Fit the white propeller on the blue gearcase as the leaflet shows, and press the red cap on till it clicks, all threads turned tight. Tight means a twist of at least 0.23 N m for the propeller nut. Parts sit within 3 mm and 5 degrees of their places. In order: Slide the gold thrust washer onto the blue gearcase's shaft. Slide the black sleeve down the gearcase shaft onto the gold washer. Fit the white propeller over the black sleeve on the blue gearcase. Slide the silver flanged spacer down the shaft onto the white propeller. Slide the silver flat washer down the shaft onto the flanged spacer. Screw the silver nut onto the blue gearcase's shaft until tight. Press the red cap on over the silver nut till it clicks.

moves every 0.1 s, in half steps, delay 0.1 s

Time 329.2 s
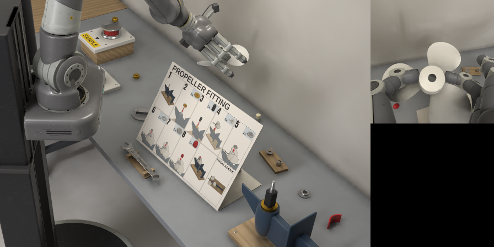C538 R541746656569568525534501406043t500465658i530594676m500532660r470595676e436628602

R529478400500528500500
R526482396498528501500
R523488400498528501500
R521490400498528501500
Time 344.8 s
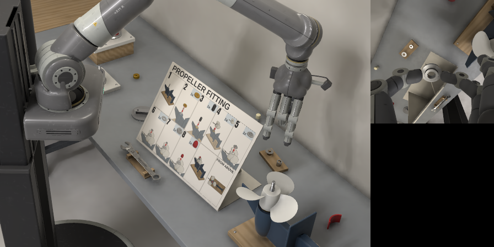C538 R582752576501600499461500408031t500470658i530595676m500525660r470595676e491659610

R488522401
R488522401
R483518401
R474512399
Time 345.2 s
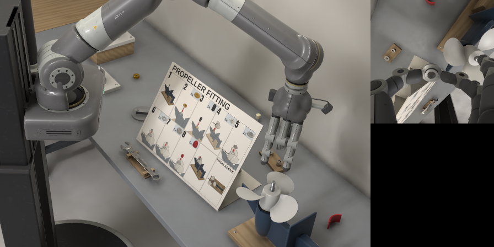C538 R579756554500600499461499408031t500470658i530595676m500525660r470595676e495661600

R465502410
R458496423
R462492440
R471492457498498501500
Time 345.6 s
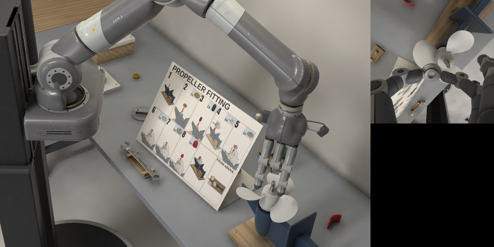C538 R572757534501600499461499408031t500470658i530595676m500525660r470595676e495660591

R481494477
R491498492
hold
hold
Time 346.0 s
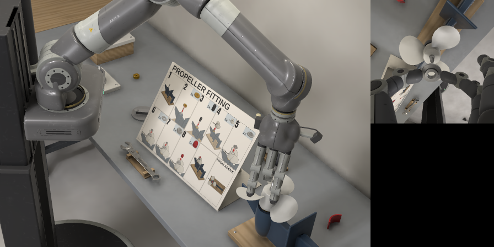C538 R567756528500600498462499407031t500470658i530595676m500525660r470595676e493658588

R502502499
R506512498499500498500
R508526498
R507534496501500498500
